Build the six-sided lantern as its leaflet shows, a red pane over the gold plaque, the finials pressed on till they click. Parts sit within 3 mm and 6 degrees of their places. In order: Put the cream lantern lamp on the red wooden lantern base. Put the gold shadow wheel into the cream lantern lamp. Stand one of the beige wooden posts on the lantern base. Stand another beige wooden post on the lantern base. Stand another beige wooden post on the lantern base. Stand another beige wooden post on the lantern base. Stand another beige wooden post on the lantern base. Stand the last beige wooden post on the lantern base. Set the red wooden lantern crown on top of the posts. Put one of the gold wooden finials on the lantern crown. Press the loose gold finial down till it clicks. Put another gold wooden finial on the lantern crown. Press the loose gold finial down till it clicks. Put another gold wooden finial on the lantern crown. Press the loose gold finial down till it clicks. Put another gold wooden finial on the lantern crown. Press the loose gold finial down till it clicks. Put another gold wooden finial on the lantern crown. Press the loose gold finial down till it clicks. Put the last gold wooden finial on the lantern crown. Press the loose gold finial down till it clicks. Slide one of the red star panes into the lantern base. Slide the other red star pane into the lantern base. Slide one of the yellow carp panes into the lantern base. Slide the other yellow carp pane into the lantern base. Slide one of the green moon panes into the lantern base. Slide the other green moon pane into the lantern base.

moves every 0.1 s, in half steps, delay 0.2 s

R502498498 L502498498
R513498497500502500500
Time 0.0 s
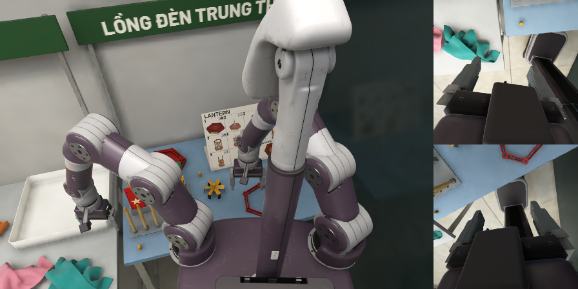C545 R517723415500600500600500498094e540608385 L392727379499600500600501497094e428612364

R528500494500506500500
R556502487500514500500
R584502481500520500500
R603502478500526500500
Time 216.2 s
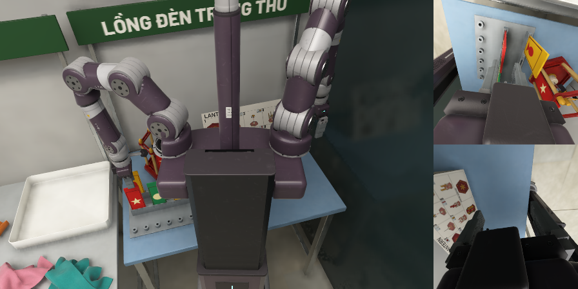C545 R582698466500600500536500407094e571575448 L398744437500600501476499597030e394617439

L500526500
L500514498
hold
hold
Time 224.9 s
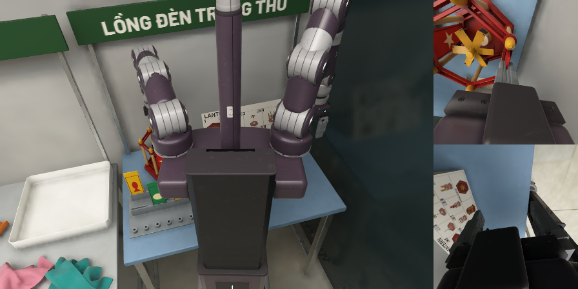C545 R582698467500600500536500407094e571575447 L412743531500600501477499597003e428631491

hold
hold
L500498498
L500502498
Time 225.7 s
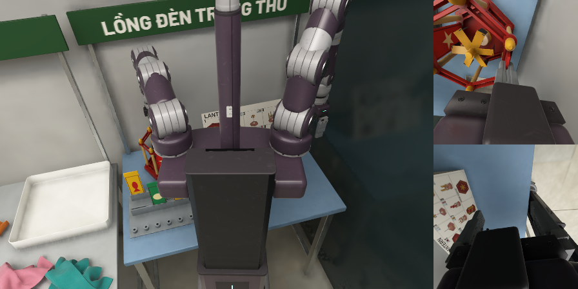C545 R582698467500600500536500407094e571575447 L412745531501600501477500597003e428632491

L498506498
L498506498
L498504498
L498504498
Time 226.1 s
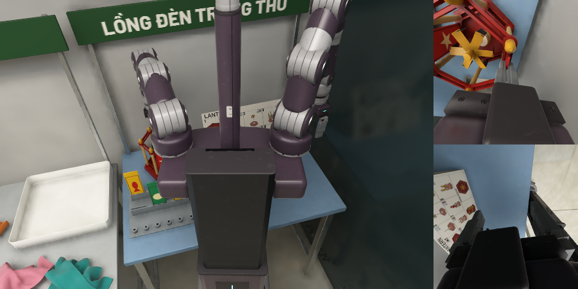C545 R582698467500600500536500407094e571575447 L412746531501600501477500597003e428633491

hold
hold
L498498498500500500500
hold
hold
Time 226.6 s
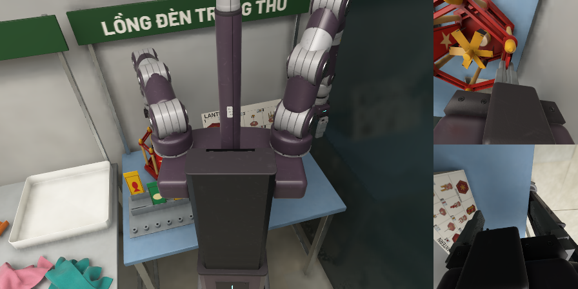C545 R582698467500600500536500407094e571575447 L412746531501600501477500597003e428633491

L500500498
L500500498500500502519
hold
hold
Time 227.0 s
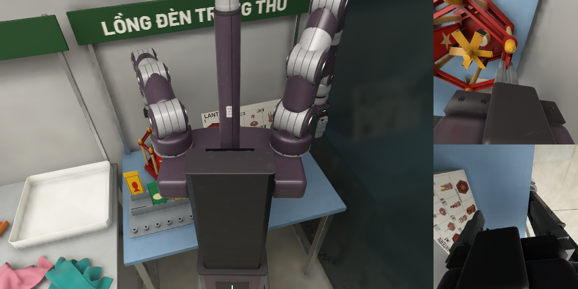C545 R582698467500600500536500407094e571575447 L412746531501600500477500597003e428634492

hold
hold
hold
hold
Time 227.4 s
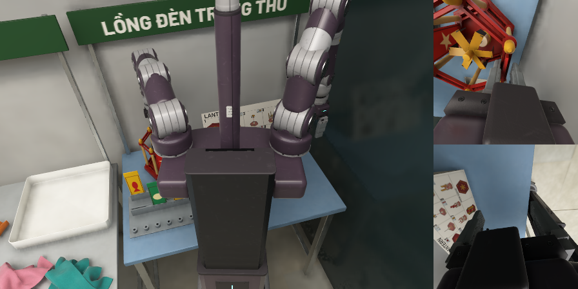C545 R582698467500600500536500407094e571575447 L412747531500600500477500597022e428634492

L500496498
L500484498
L501472496
L500466490500502500500
L496466479500502500508
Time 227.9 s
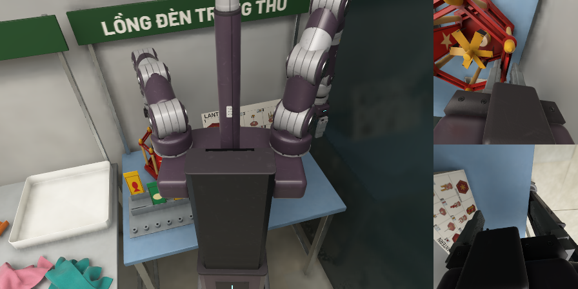C545 R582698467500600500536500407094e571575447 L412745531500600500477500597022e428631491

L492472449500504500500
L488480420500508500500
L485486403500510500500
L483490394498510500500
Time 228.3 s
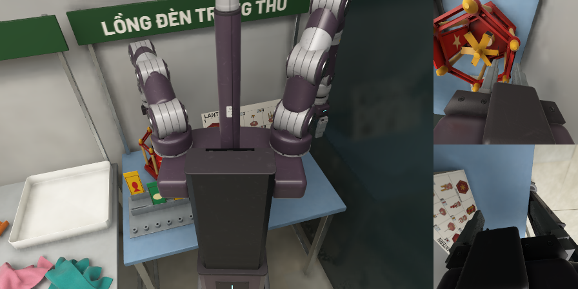C545 R582698467500600500536500407094e571575447 L411739523500600501480499598030e426621487

L484492390498506500500
L484494390498504500500
L482498390
L476502391
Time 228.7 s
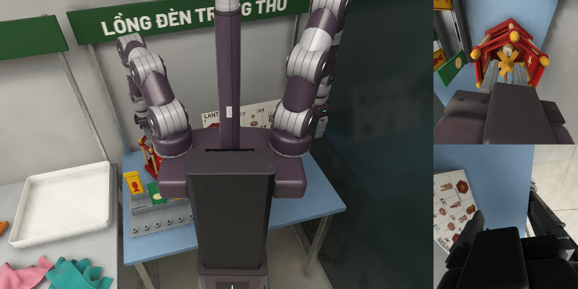C545 R582698467500600500536500407094e571575447 L408737504500600501485499599030e422615480

L471506394500496502500
L466512397500492500500
Re500500498 L464516400498490500500e437510448
L462516406498490500500e438512446
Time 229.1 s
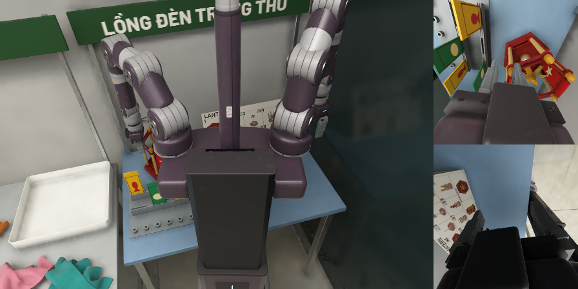C545 R582698467500600500536500407094e571575448 L401738478500600501484499599030e410612466

L469518424500490500500e449516449
L477520444500492500500e466520458
L488530467e473530480
L497538487500498502500
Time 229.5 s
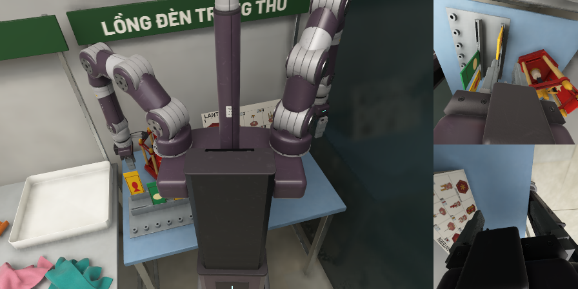C545 R582698466500600500536500407094e571575447 L394742460500600500477500597030e398615456

L498534498500498502500
L500526500
L500514500
hold
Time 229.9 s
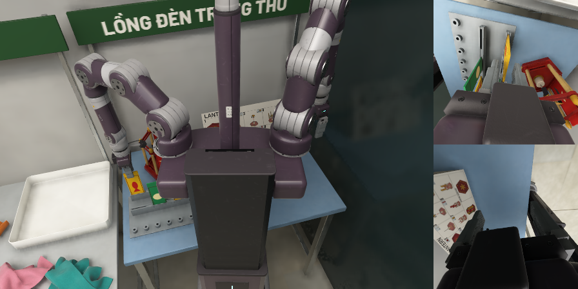C545 R582698466500600500536500407094e571575448 L393748457500600500476500597030e396621455

L502498498
L502498498500500500470
hold
L500498498
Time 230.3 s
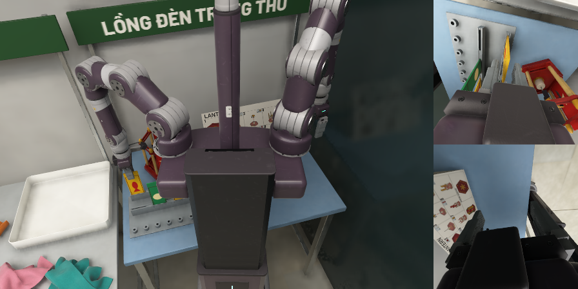C545 R582698466500600500536500407094e571575448 L393750457500600500476500597029e395623456

hold
hold
hold
L502484498
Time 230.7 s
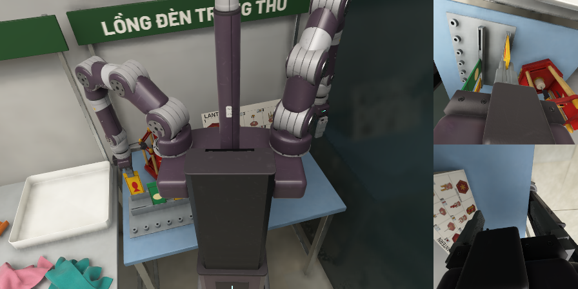C545 R582698467500600500536500407094e571575448 L393750457500600500476500597003e395623456

L502466498
L502442498
L500422502500504500500
L496414518500520500500
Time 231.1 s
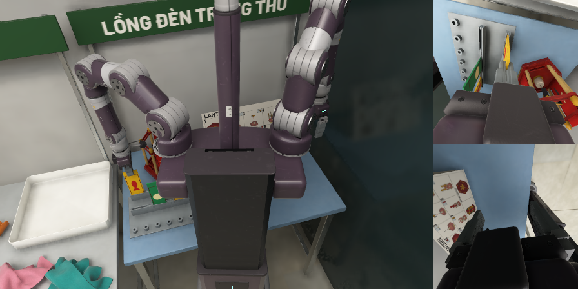C545 R582698467500600500536500407094e571575448 L393747457500600500476500597003e396620455

L491414533500538500500
L486416548500556498500
L483422560498566498500
L482426568500572500500
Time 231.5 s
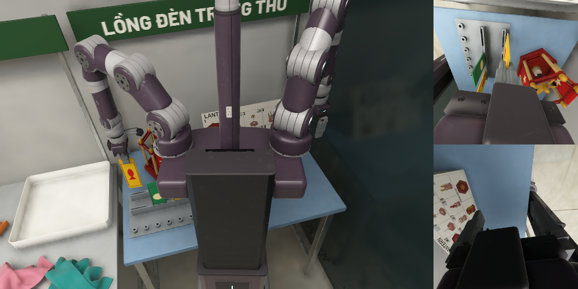C545 R582698466500600500536500407094e571575448 L392729460499600500490499600003e403603454

L485428572500574500500
L491430574500576498500
L494432576500578498500
L502436580502578498500
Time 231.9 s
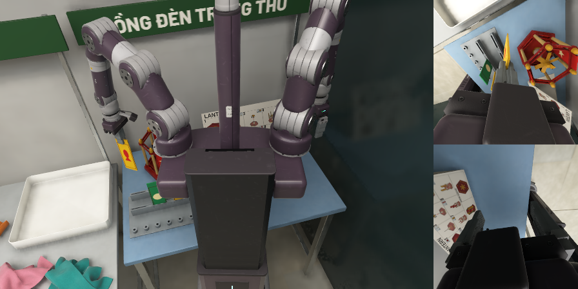C545 R582698467500600500536500407094e571575448 L388711477499600500548501588003e414591457

L509442584502578498500
L515452585500580500500
L521464584500580500500
L528482581502576498500
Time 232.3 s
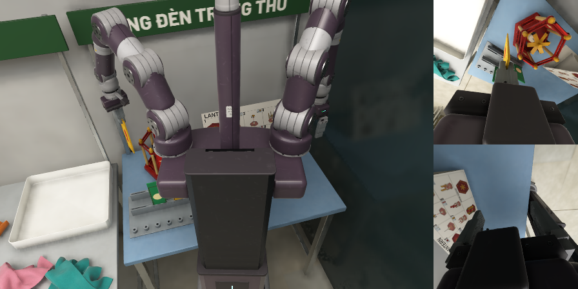C545 R582698467500600500536500407094e571575448 L388699492500600500585500553003e419588460

L534500574502572498500
L530514561502560498500
L525518546502548498500
L517516528502532500500
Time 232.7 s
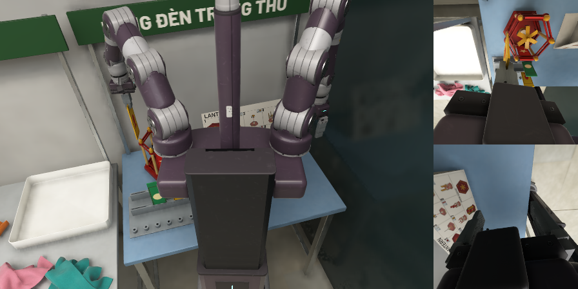C545 R582698467500600500536500407094e571575448 L395695512500600499600500492003e424592470

L510512512502518500500
L504506503502508500500
hold
hold
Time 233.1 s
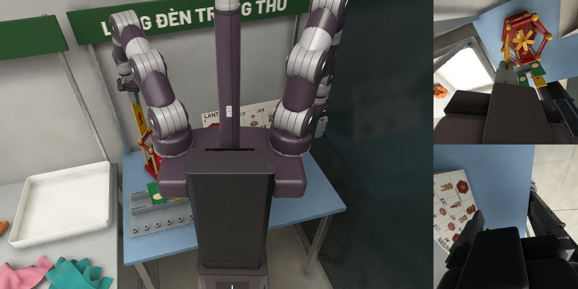C545 R582698467500600500536500407094e571575447 L398699518500600500596500471003e425595473

hold
L502500498
L502502498
L500504498
L499506496
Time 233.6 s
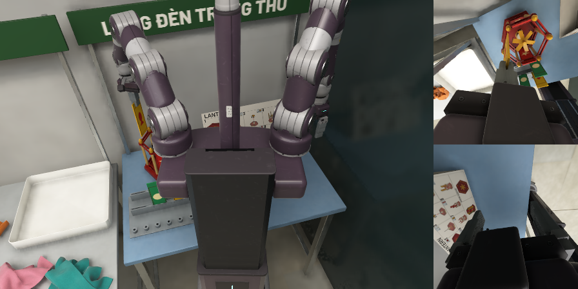C545 R582698467500600500536500407094e571575447 L398699518500600500596500471003e425595473

L499508496
L501508496
L500508498
L500508498
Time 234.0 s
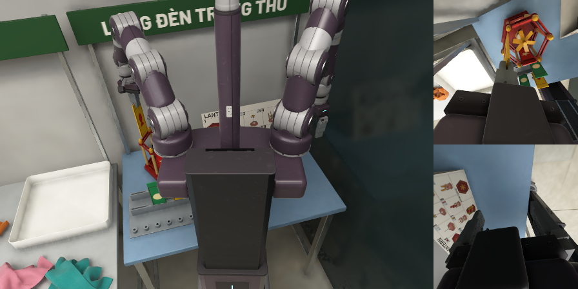C545 R582698467500600500536500407094e571575447 L398701517500600500596500471003e424596474

L500508498
L501508496
L501506496
L500506498
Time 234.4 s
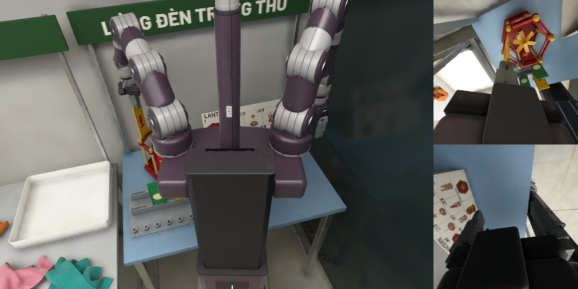C545 R582698467500600500536500407094e571575447 L398703517500600500596500471003e424597475

L500508498
L502508498
L502506498
hold
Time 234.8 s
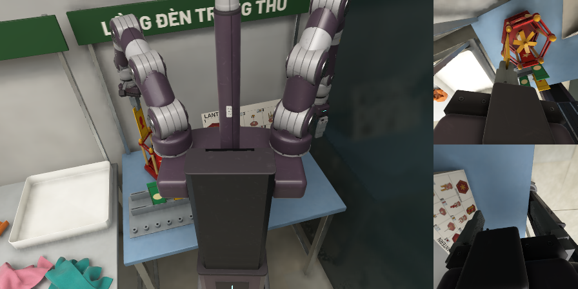C545 R582698467500600500536500407094e571575447 L398705517500600500596500471003e424599475

L501500496
hold
hold
hold
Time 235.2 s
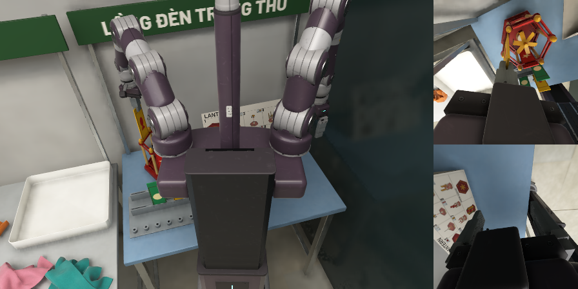C545 R582698467500600500536500407094e571575447 L398706517500600500596500471003e423599475

hold
L500512498
L500530498
L500558498
L500580498
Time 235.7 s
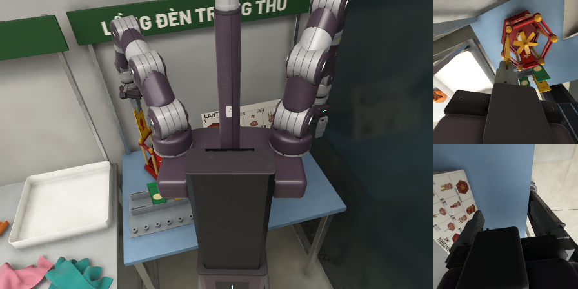C545 R582698467500600500536500407094e571575447 L398710517500600500596500471003e423601477

L500592498
L500594498
L500584498
L500570498
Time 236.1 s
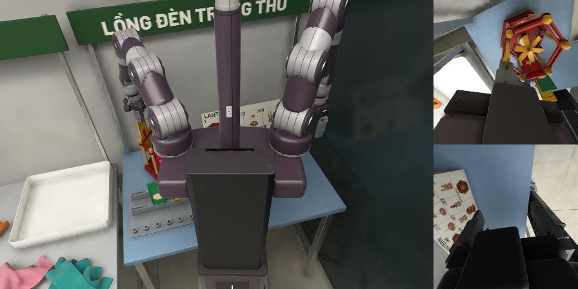C545 R582698467500600500536500407094e571575447 L398729517500600499596499471003e419615482

L500548498
L503528496
L503510496
hold
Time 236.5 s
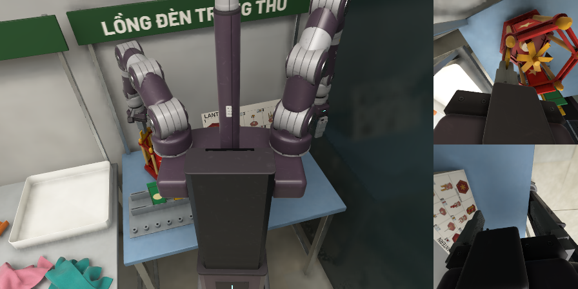C545 R582698467500600500536500407094e571575447 L398741517500600500596500471003e418625485

hold
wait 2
L498502500
L498506502
L498508500
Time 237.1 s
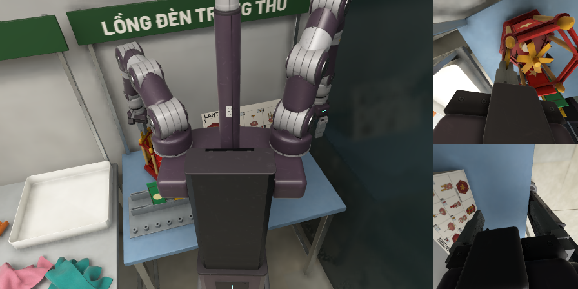C545 R582698467500600500536500407094e571575447 L398741517500600500596500471003e418626485

L500508498
L500510498
L502510498
L500508498
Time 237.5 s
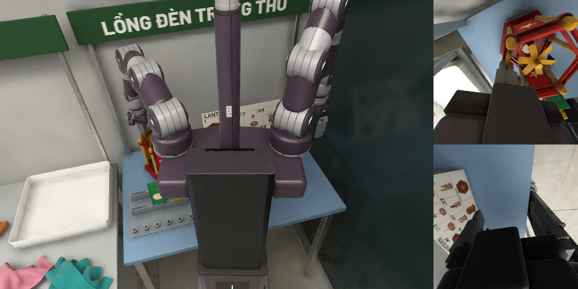C545 R582698467500600500536500407094e571575447 L397743518500600500596500471003e417627485

L500508498
L500508498
L500508498
L500508498
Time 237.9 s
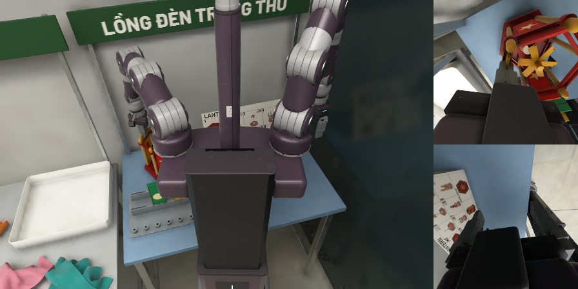C545 R582698467500600500536500407094e571575447 L398746518500600500596500471003e417629486

L500498498
hold
hold
hold
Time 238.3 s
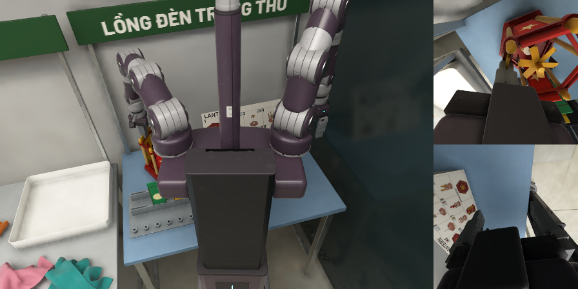C545 R582698466500600500536500407094e571575448 L398747517500600500596500471003e417630486

hold
hold
L500498498500500500519
hold
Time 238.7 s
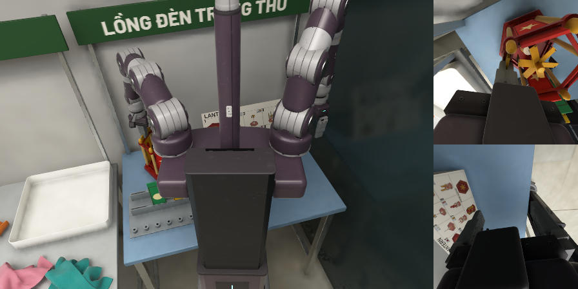C545 R582698467500600500536500407094e571575447 L398747518500600500596500471003e417630486

hold
hold
hold
hold
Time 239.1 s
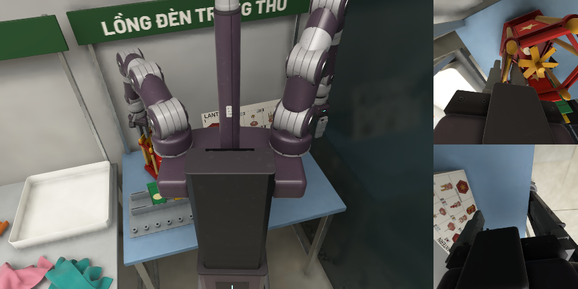C545 R582698467500600500536500407094e571575447 L398747518500600500596500471022e417630486

hold
L500496498
L500482498
L501468496
L502464492500496500500
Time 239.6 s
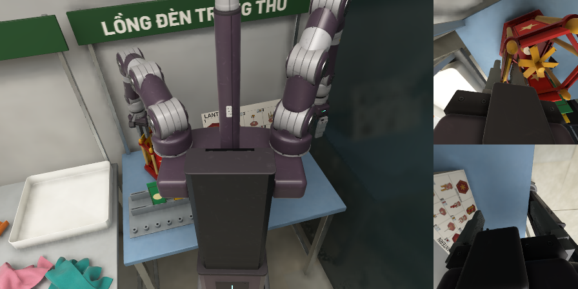C545 R582698467500600500536500407094e571575447 L398745518500600500596500471022e417629485

L502466482500488500508
L502472453500470500500
L501478425500452500500
L502484404500438500500
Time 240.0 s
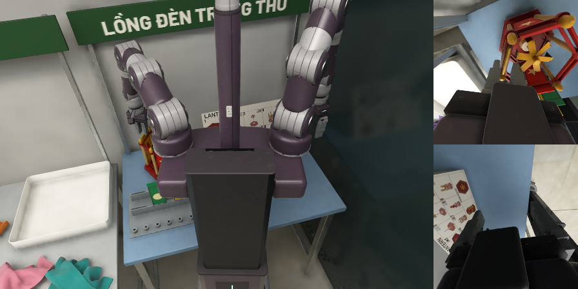C545 R582698467500600500536500407094e571575447 L398739513500600500598500482030e417621483

L504488393498430500500
L505492387498424500500
L507496387498422500500
L507502387498420500500
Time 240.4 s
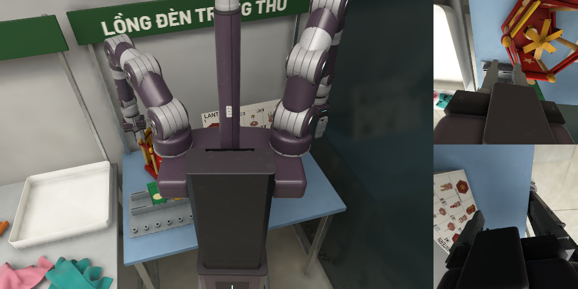C545 R582698466500600500536500407094e571575447 L398736491500600501594500533030e413613473

L509506387498416500500
L515510389498414500500e465500450
Re502500500 L519512390498414500500e457506450
L527512391500414500500
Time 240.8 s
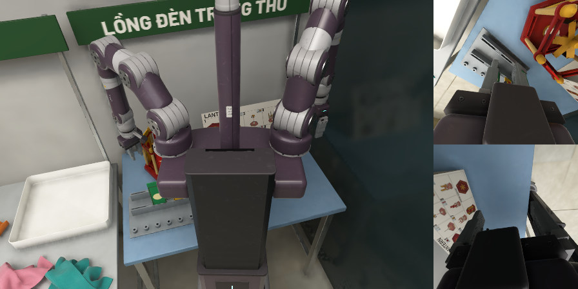C545 R582698467500600500536500407094e571575448 L400737467500600500557500582030e406611462

L529512398500414500500
L526510414498424502500
L522508433498438502500
L516506454498456500500
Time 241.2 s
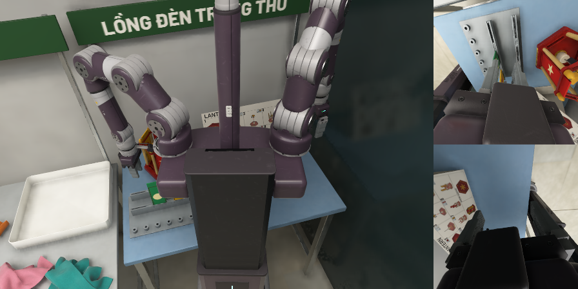C545 R582698467500600500536500407094e571575448 L404740447500600501505499600030e399613452

L510504471498472500500
L507502485
hold
L500498500500500500500
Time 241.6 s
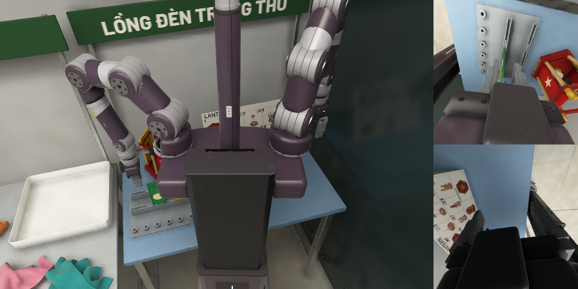C545 R582698466500600500536500407094e571575448 L407741438500600500476500597030e395615443

L500498500
hold
hold
hold
B501496500
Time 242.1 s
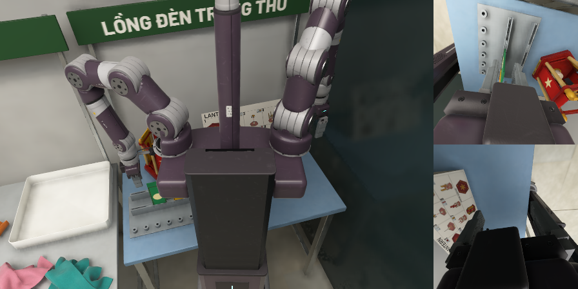C545 R582698466500600500536500407094e571575448 L407741438500600500476500597030e395615443

B504486500
B508471500
B512458500
B515450499
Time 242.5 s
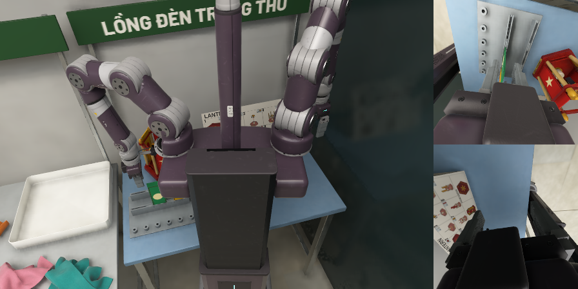C545 R584697467501600501536500407094e573575448 L410742439501600500476500597030e398615444

B515447499
B514449500
B512457500
B509469500
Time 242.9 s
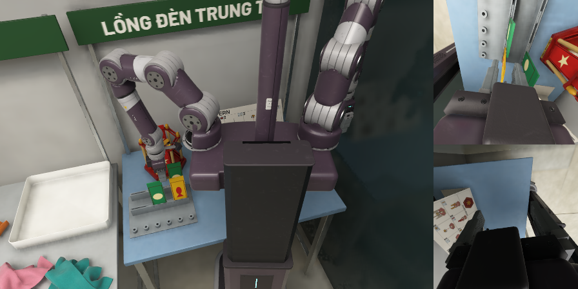C545 R609698473499600500536500407094e594575454 L435741445500600500476500597030e418615449

B505483500
hold
hold
hold
